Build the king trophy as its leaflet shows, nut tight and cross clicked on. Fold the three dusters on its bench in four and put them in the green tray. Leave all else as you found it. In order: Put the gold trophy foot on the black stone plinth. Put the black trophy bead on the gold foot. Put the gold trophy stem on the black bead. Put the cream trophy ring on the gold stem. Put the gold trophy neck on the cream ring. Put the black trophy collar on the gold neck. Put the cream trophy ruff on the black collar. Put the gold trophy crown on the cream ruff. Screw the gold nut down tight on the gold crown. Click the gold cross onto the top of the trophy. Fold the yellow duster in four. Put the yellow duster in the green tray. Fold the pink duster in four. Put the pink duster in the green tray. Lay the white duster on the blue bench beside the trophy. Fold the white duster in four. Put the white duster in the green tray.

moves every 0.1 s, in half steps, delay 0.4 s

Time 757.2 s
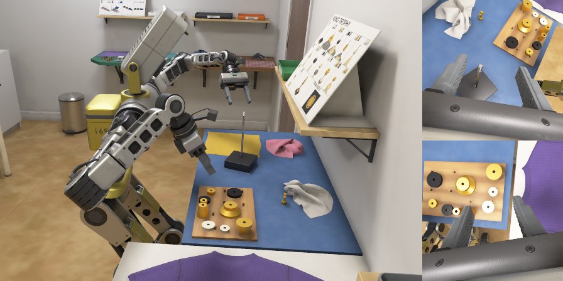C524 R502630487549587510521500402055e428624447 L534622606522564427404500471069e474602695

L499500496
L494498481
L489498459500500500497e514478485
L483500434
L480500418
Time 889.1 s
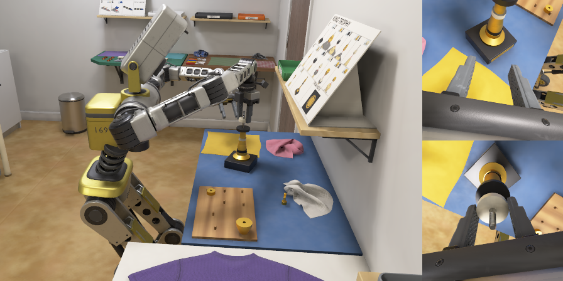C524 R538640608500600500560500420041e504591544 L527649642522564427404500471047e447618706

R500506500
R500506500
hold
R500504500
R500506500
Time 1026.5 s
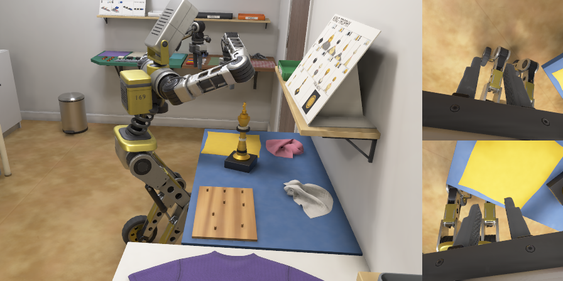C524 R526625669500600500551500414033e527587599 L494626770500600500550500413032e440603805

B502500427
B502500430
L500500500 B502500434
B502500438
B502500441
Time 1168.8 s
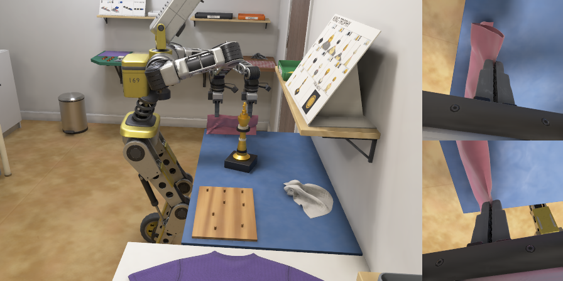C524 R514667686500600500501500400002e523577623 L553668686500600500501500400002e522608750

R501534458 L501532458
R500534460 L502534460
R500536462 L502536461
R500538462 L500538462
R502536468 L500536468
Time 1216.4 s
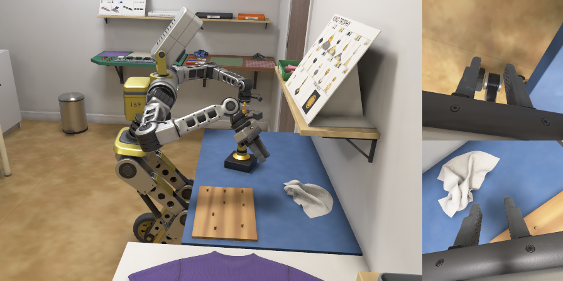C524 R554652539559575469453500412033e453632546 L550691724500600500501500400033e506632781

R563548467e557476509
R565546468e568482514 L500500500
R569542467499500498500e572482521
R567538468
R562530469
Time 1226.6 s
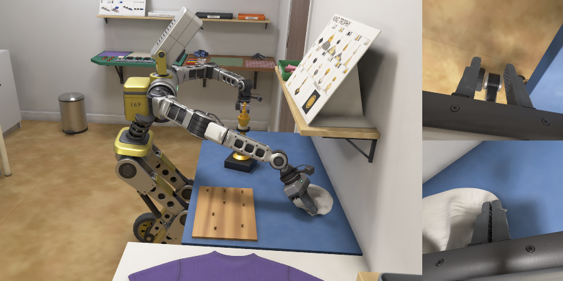C524 R593688520559574468453499412002e495628560 L550691724500600500501500400033e506632781

R469456508
R465460509
R463460510
R463460510
R464460512
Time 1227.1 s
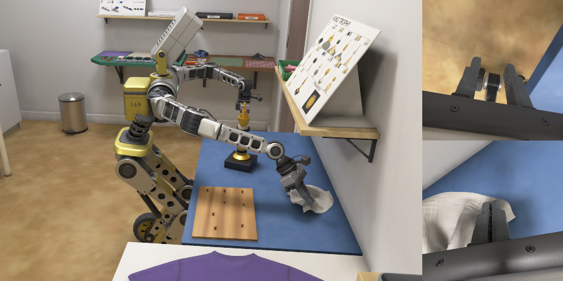C524 R588678521559574468453500412002e485622555 L550691724500600500501500400033e506632781

R468464511
R473468509
R479476507
R485484505
R492492502
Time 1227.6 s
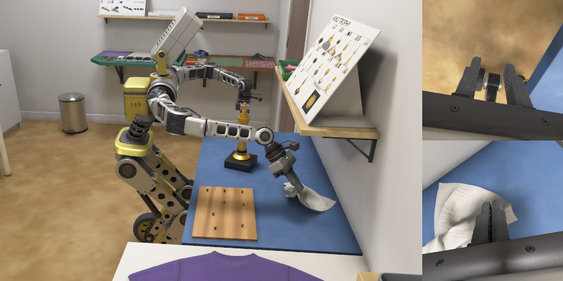C524 R577666524559574468453500412002e473621550 L550691724500600500501500400033e506632781

hold
R500500500
hold
R498498501
R489492506503500501500
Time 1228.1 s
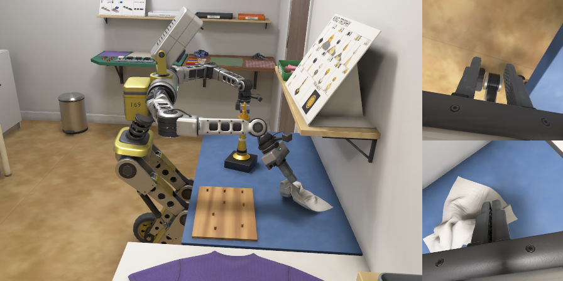C524 R573662525559574468453500412002e469622549 L550691724500600500501500400033e506632781

R477484512504500505500
R464474518505500509500
R455468523506500511500
R451466524506500511500
R452466522506500511500
R456470521506500511500
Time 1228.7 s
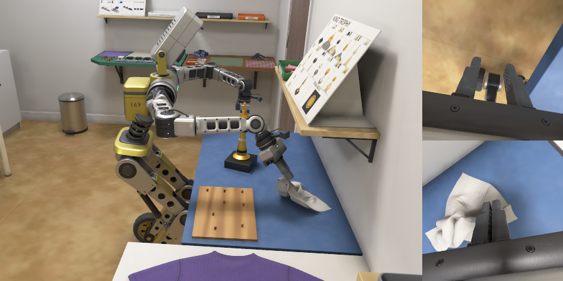C524 R569658527556577470453500412002e466622548 L550691724500600500501500400033e506632781

R462474519505500509500
R471478516504500507500
R478486511502500506500
R489492506
R496498501501500502500
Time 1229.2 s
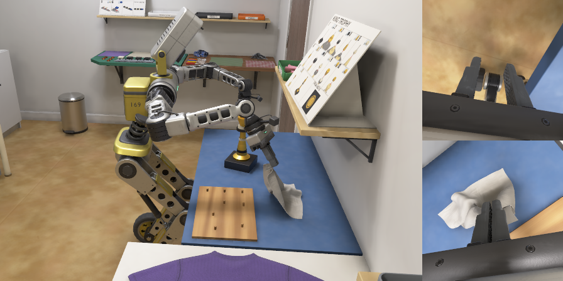C524 R556649533549583474453500412002e460624547 L550691724500600500501500400033e506632781

hold
hold
hold
R500496500 L500498500
R500488500e500488500 L500488500e502488499
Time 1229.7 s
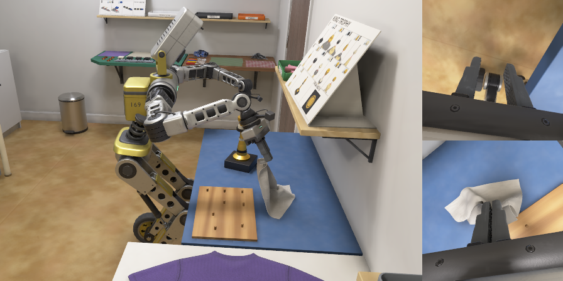C524 R553647535547585475453500412002e460625547 L550691724500600500501500400033e506632781

R500478500e498476501 L500476500e502476499
R500468500e498464501 L500468500e502466499
R500458500e500458500 L500460500e500460500
R500450500e502456499 L500450500e500454500
R500448500e502456499 L500448500e500454500
R500452500e500456500 L500452500e500456500
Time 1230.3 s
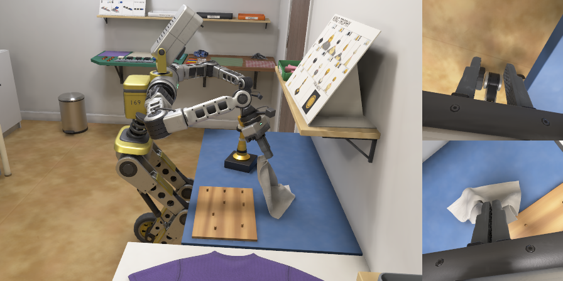C524 R553643535546585475453500412002e460620547 L550686724500600500501500400033e506628781

R500456500e500456500 L500456500e500456500
R500458500e498458501 L500458500e500456500
R500458500e498458501 L500458500e500458500
R500458500e500458500 L500458500e500458500
R500458500e500458500 L500458500e500458500
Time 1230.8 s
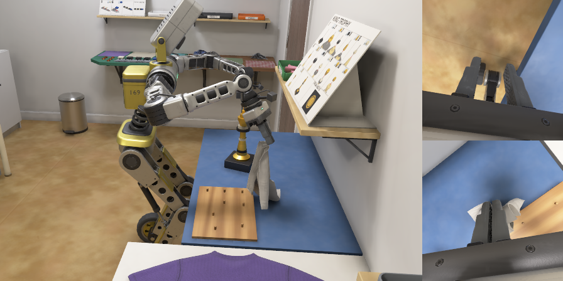C524 R553629535546585475453500412002e460607547 L550673724500600500501500400033e506615781

R500458500e500458500 L500458500e500458500
R500458500e500458500 L500458500e500458500
R500460500e498458501 L500460500e500458500
R500458500e498458501 L500460500e500458500
R500458500e500458500 L500460500e500458500
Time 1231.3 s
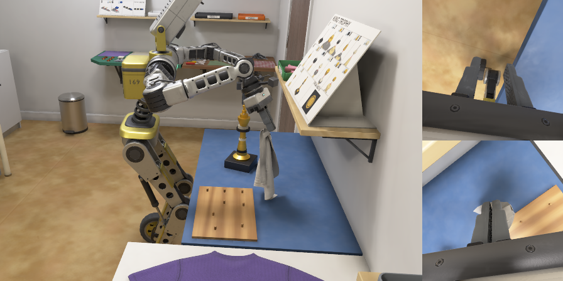C524 R553617535546585475453500412002e460596547 L550661724500600500501500400033e506603781

R500458500e500458500 L500458500e500458500
R500460500e500458500 L500458500e500458500
R500462500e498460501 L500460500e500460500
R500468500e497462499 L500468500e500462500
R500478500e497470499 L500478500e500472500
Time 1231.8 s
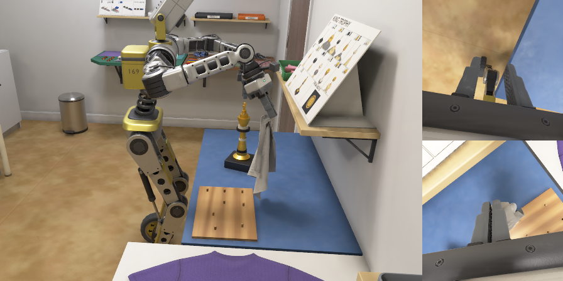C524 R553606535547585475453500412002e460584547 L550649724500600500501500400033e506592781

R500490500 L500490500e500486500
hold
hold
hold
hold
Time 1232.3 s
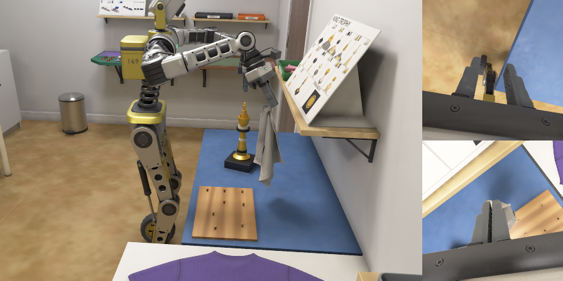C524 R553599535546585475453500412002e459576547 L550642724500600500501500400033e506583781

hold
hold
hold
hold
hold
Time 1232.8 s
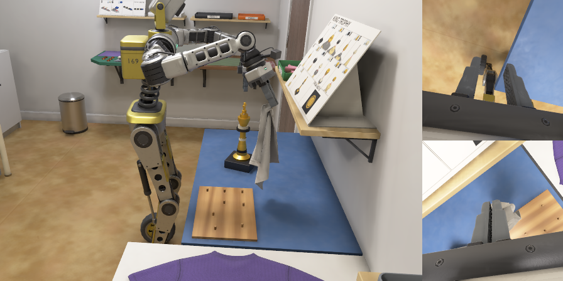C524 R553599535546585475453500412002e460576547 L550642724500600500501500400033e506583781

hold
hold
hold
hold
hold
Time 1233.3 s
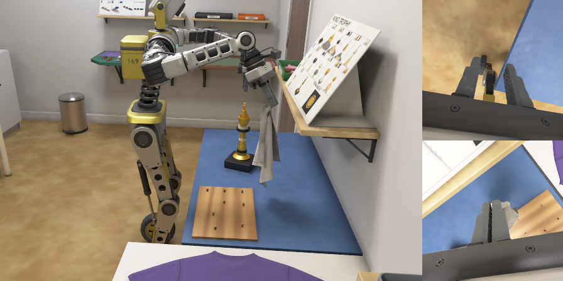C524 R553599535546585475453500412002e460576547 L550642724500600500501500400033e506583781

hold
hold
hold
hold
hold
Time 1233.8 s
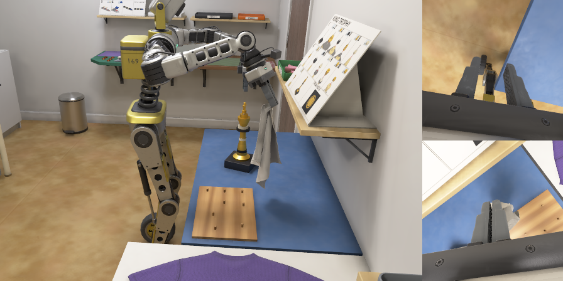C524 R553599535546585475453500412002e460576547 L550642724500600500501500400033e506583781

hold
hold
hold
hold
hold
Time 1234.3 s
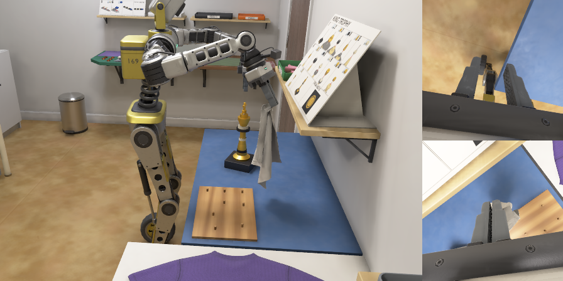C524 R553599535546585475453500412002e460576547 L550642724500600500501500400033e506583781

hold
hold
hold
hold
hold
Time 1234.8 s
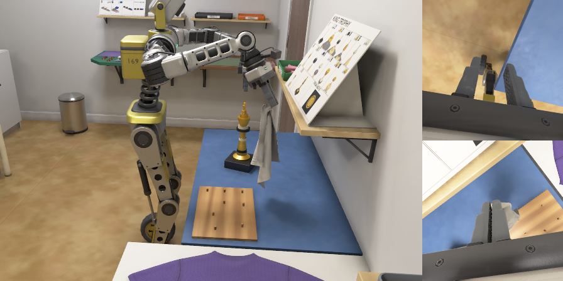C524 R553599535546585475453500412002e460576547 L550642724500600500501500400033e506583781

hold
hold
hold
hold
R488496514501500502500
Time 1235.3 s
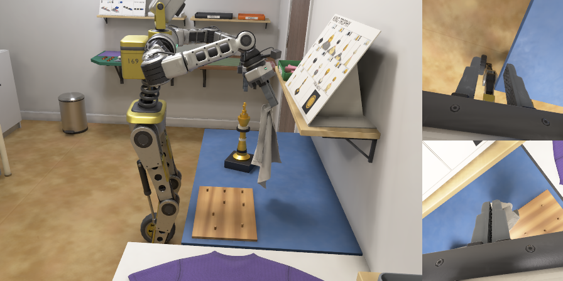C524 R553599535546585475453500412002e460576547 L550642724500600500501500400033e506583781

R474490531503500503500
R462486546504500505500
R453484557505500509500
R449484563506500511500
R449484563505500509500
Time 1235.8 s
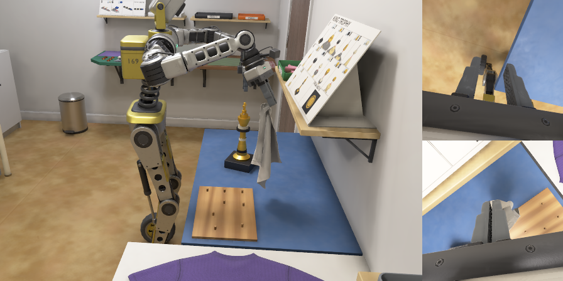C524 R550597539545586476453500412002e458577547 L550642724500600500501500400033e506583781

R449486563505500509500
R450486565506500511500
R453488568506498511500
R455488569505498509500
R458490571505498509500
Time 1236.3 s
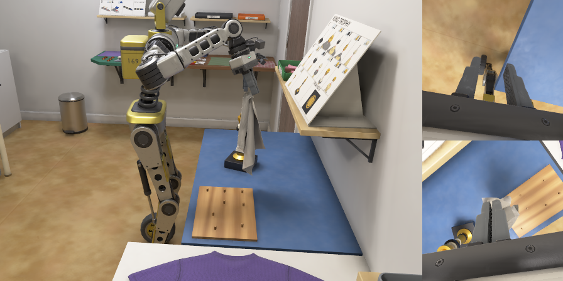C524 R536593556538590479453500412002e455578546 L550642724500600500501500400033e506583781

R460494572505496509500
R461496574504496507500
R463498575504496507500
R466498576504494507500
R468500578505494509500
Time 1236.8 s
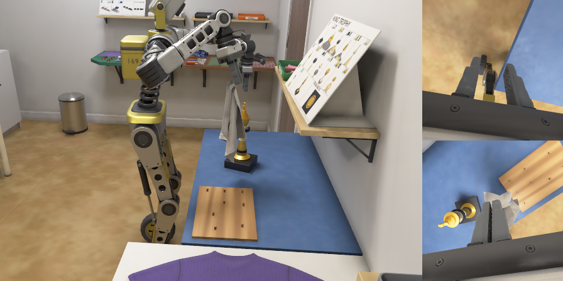C524 R524591575532593484455500411002e457576546 L550642724500600500501500400033e506583781

R471500579504496507500e526456508
R473502580504496507500
R480502580504496505500
R487504582
R493502582501498504500
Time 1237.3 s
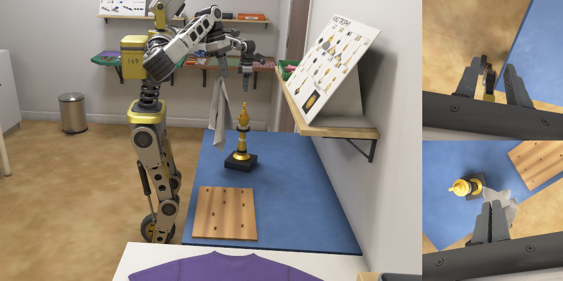C524 R516591594527595487458500409002e463569548 L550642724500600500501500400033e506583781

R497502583501498504500
R506504582503498503500e555438545
R512504582e553438554
R514504582
R516506581
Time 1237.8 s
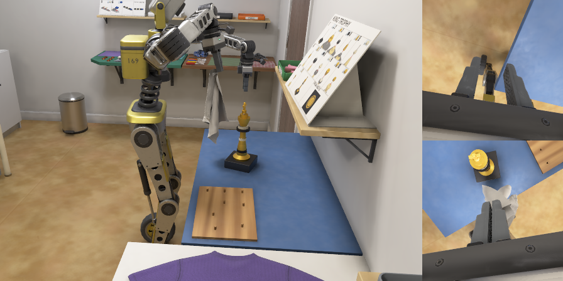C524 R512591616524596488460499408002e476553555 L550642724500600500501500400033e506583781

R520506580501500497500
R523508577
R529508575499502498500
R534510573499502498500
R541512569499502496500
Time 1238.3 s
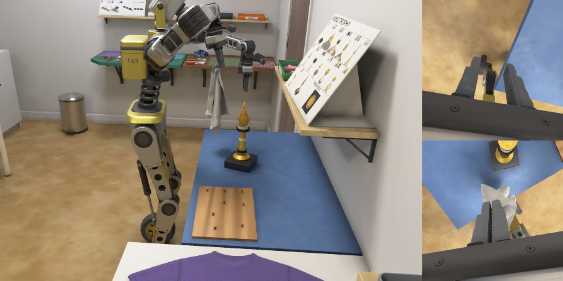C524 R517593640524596489460500408002e491538572 L550642724500600500501500400033e506583781

R544512564500504494500e532486572
R549514560498504492500
R553514559498504492500
R555516558498504492500
R554518556498504494500
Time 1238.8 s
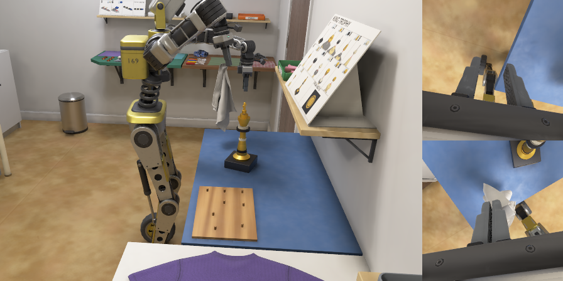C524 R528596659527595487457500410002e503533593 L550642724500600500501500400033e506583781

R556518555498504494500
R557520553498504492500
R557524551498504492500
R557528547498504492500
R553528540498504494500
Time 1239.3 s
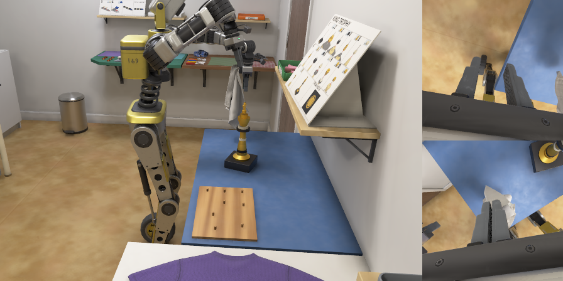C524 R543601674532593482453499411002e511535612 L550642724500600500501500400033e506583781

R546526531498504494500
R535520524
R526514517
R513508508499500498500
R505502503
